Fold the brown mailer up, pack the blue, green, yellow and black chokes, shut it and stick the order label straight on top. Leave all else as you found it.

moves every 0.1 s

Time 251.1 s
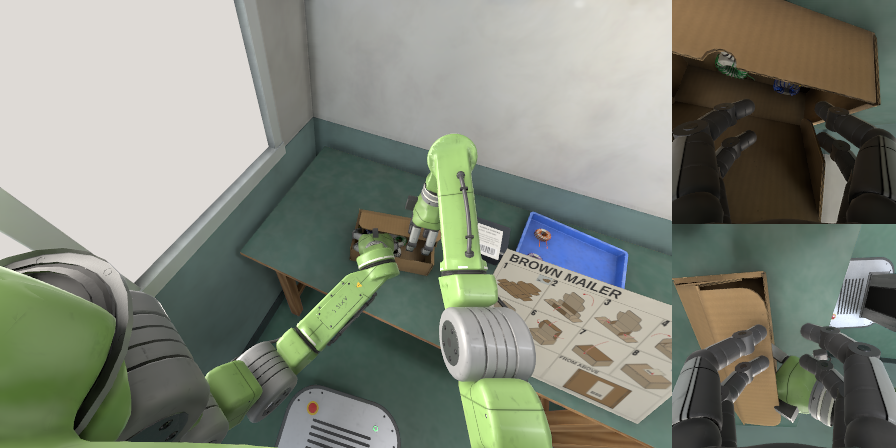C553 R549646346499600495473495404033t518476646i518525647m482524647r482475646e549604274 L527677370512565575401514503059t518538647i518463647m482462646r482543646e465641268

L502517519r500493501
L502515518r500494500
Rr500501500 L502513516r500495500
L501510513r500496500
L500510510
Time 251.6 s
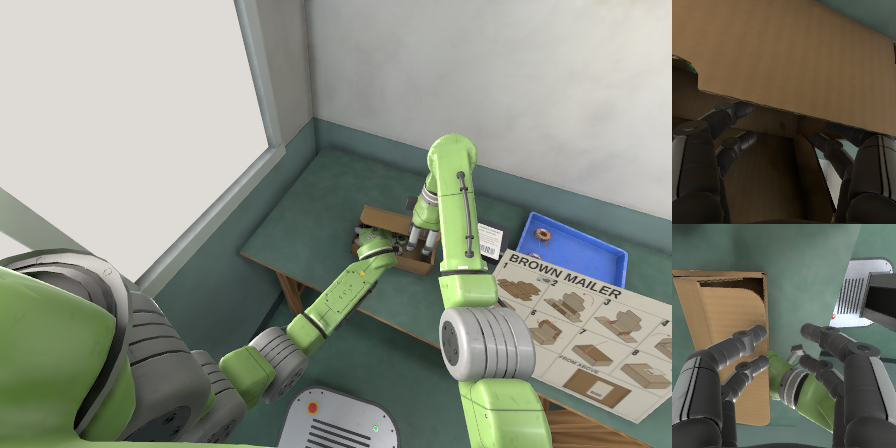C553 R549646346499600495473495404033t518476646i518525647m482524647r482475647e549604274 L529683379512565575401514504058t518537647i518463647m482462646r482536646e469640275

L499511507
R500500500 L499511503t500500499r500501500
L498511501r500502500
Lr500503501
Lr500503501
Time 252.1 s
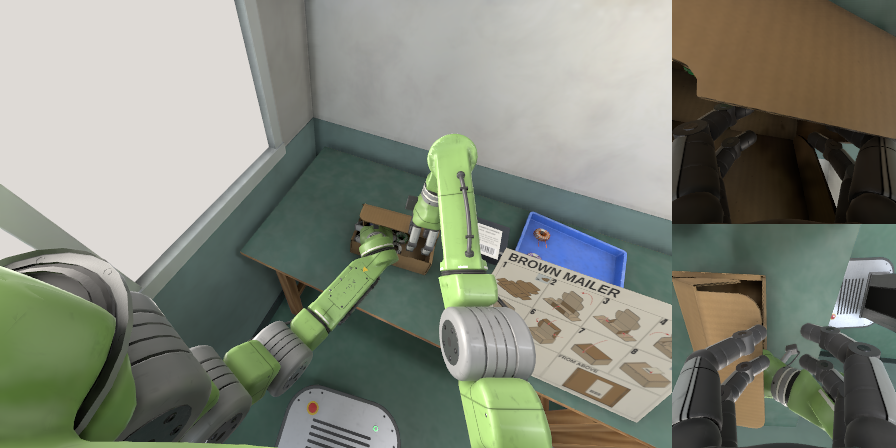C553 R549646346499600495473495404033t518476646i518525647m482524647r482476647e549604276 L529684382510564576401512503058t518537646i518463647m482462646r482534646e471639278

L498510500499501498500r500504501
Rt500499501r500499500 Lr500504501
hold
R499501502 L497510500t500500501r500505502
hold
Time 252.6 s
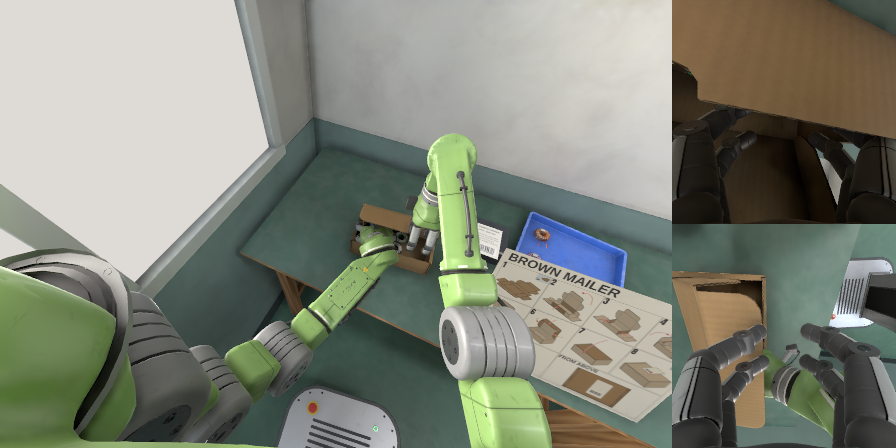C553 R549646347499600495473495404033t518475647i518525647m482524647r482476647e549604276 L529684382510564576401511504059t518538646i518463647m482462646r482535647e471639278

R499501502 Lr500505502
Lr500506501
hold
R499500501
L497507499r500506501
L498500498
L497494494t501500500r500506500
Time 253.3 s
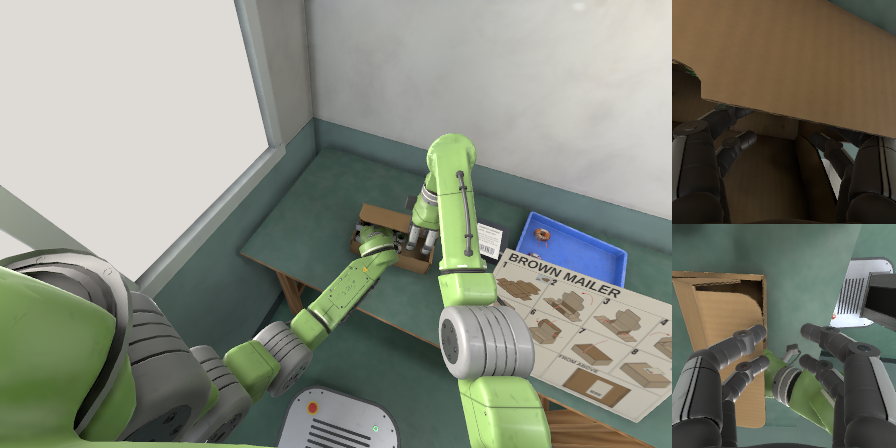C553 R549646347499600495473495404033t518475647i518525647m482524647r482476647e548604276 L529684381511565576401512504059t518538647i518463647m482462646r482537648e471639277

L494488487
L492484481t500500499
L491482479
Rt500500499 L492482480t499500500r500498499
L494484480r500495499
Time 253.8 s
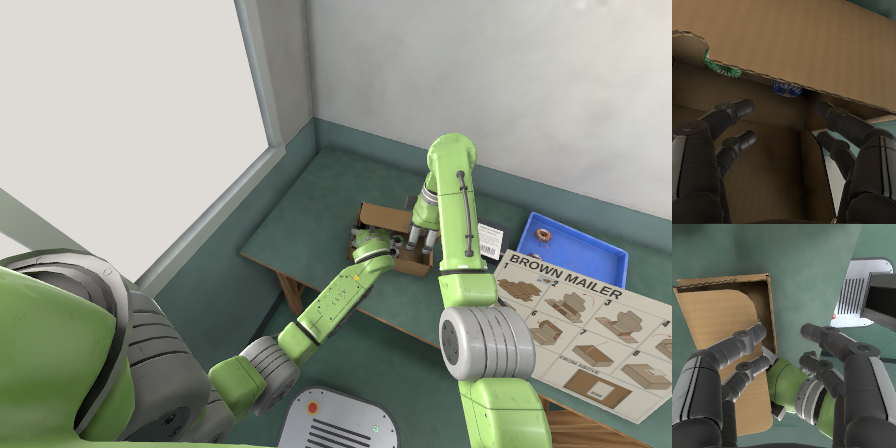C553 R549646346499600495473495404033t518475647i518525647m482524647r482476646e549604275 L526677373512565575401514504059t518538646i518463647m482462646r482545647e465640269

L495486480r500494499
L495487479r500492499
L494488479r500492499
Rt500500501r500497501 L494488478r500493499
Rr500496501 L495491483r500494499
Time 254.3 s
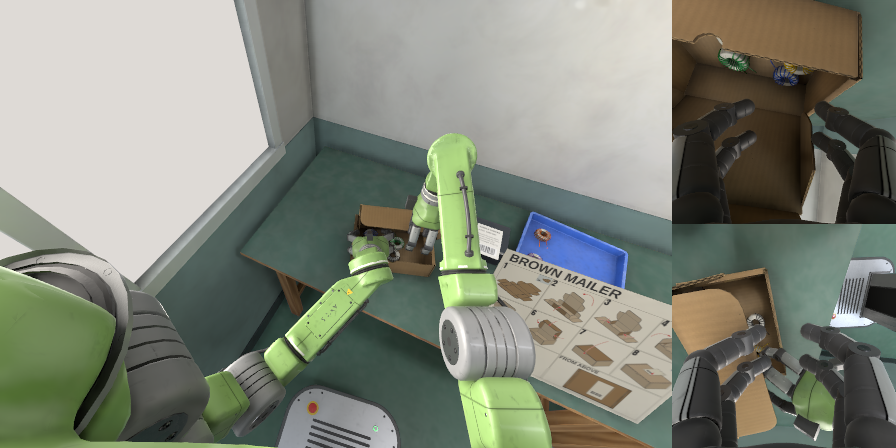C553 R549646346499600495473495404033t518475646i518525647m482524647r482478646e549604275 L523670362512565575401514504059t518538647i518463647m482462646r482538646e459640262

L498496491r500497500
Rr500496501 L502500498500501500500r500501501
Rr500496501 L508501500500502500500r500502501
Rr500495501 L511501501500503500500
L512500500500504500500r500501500
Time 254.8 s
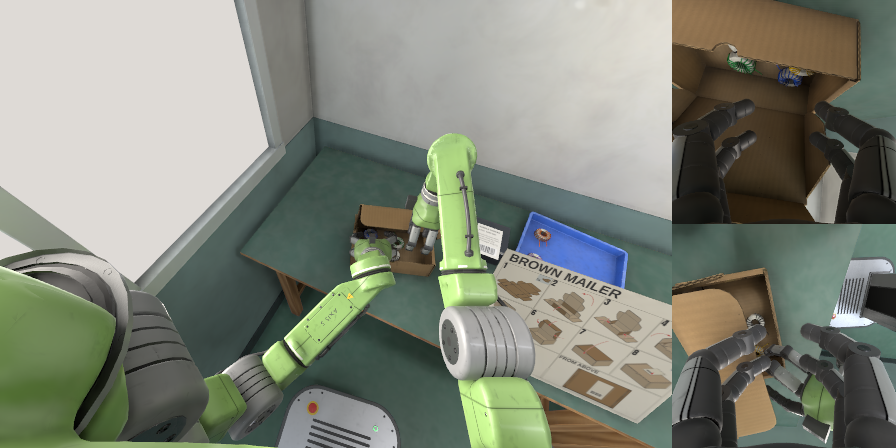C553 R549646346499600495473495404033t518475647i518525647m482524647r482477646e549604275 L525670360514565575401514507059t518538647i518463647m482462646r482537647e459640262

L513500500500505500500r500501500
Rr500495502 L513500500500505500500
L509500500
Rr500495502
Rr500495501 L501499499
